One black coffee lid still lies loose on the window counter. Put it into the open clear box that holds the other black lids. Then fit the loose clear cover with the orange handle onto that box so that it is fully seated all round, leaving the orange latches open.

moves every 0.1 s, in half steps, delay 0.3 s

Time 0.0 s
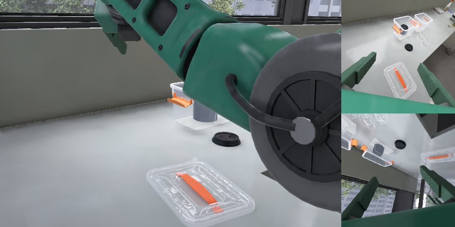C518 R609528474429564530498541409104e626519370 L489521422522559578597492478104e528514301

hold
B499499503
B498496511
B497491522
B495487533
B493483543
B491479552
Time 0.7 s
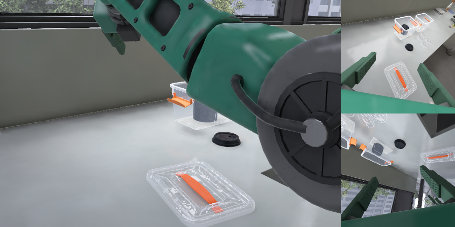C518 R606528475428564528501541409104e626519372 L488521419520559578598492481104e531514299

B490476560
B490474567
B489471573
B488470576
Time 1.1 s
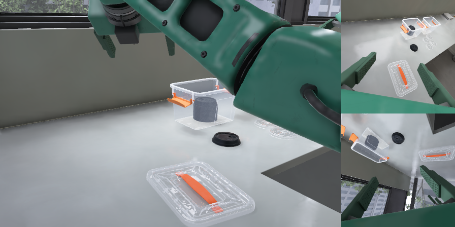C518 R593528481425564517514541410104e629519382 L485521408508559580600492496104e545514295

B488469578
B488468581
B489468580
B489469578
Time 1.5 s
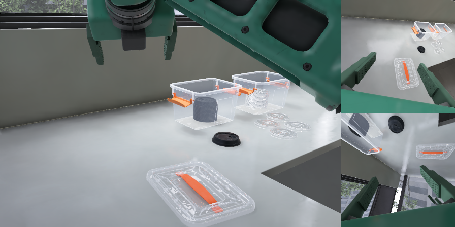C518 R573528484423564499534541415104e629519396 L483521389490559580598492519104e567514293

B489471573
B489474567
B490476561
B492479553
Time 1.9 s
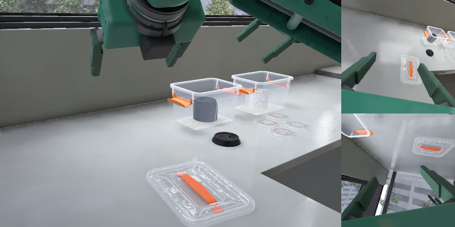C518 R551528484425564482553541426104e626519411 L486521370471559576591492541104e590514296

B494483543
B495487534
B496491524
B497495513
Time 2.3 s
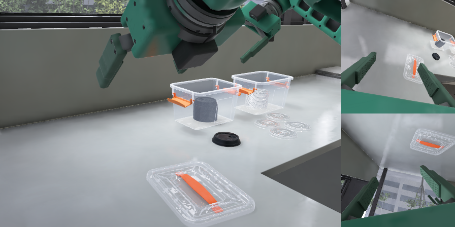C518 R536528481429564470564541435104e622519421 L491521358459559570583492555104e605514302

hold
hold
hold
hold
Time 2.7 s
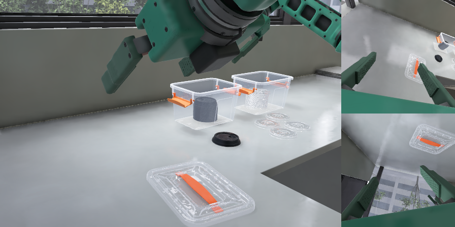C518 R532528479431564466567541438104e621519423 L492521354456559568580492559104e609514304

hold
R504520506512494499500
R510544511526488497500
R516570518539480492500
R520588523549474490500
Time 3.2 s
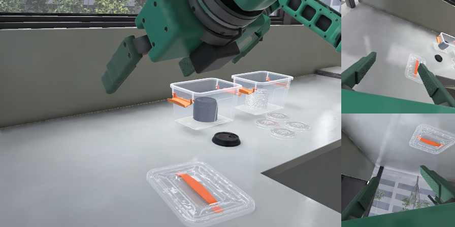C518 R532528479431564467567541439104e621519423 L492521354456559568580492559104e609514304

R520598527554470488500
R522600528556468484500
R524600529555466482500
R522598528551464480500
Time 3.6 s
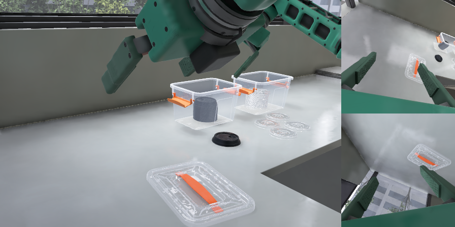C518 R535543483439576477578552464104e623523421 L492521354456559568580492559104e609514304

R524598529550462479500
R524596529549462476500
R526596530548460474500
R524596529546460473500
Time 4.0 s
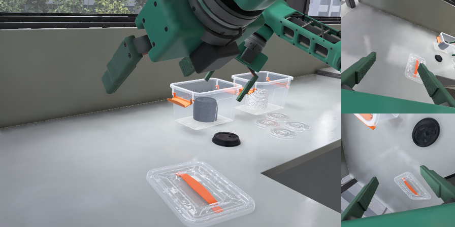C518 R540564489453588494588547504104e625528418 L492521354456559568580492559104e609514304

R522592528542462471500
R521582525537464473500
R517564521528472478500
R513546515519480482500
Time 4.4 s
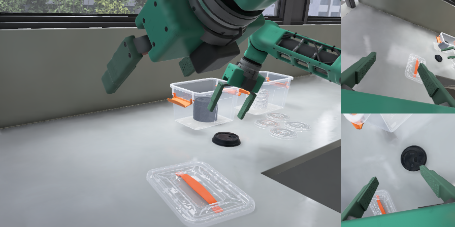C518 R545584495469594513588523542104e627531416 L492521354456559568580492559104e609514304

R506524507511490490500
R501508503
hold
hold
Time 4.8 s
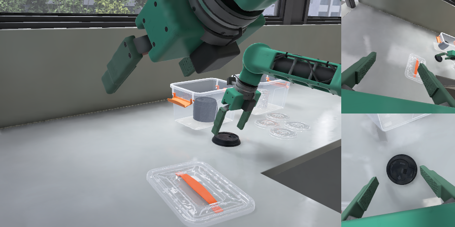C518 R548596499480595525580501560104e628533416 L492521354456559568580492559104e609514304

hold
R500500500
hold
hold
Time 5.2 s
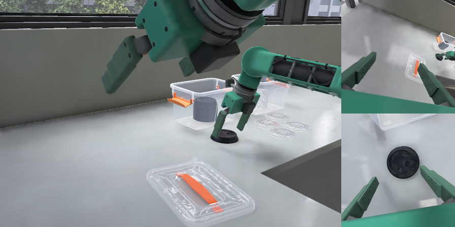C518 R548596499480595526580500560104e628533416 L492521354456559568580492559104e609514304

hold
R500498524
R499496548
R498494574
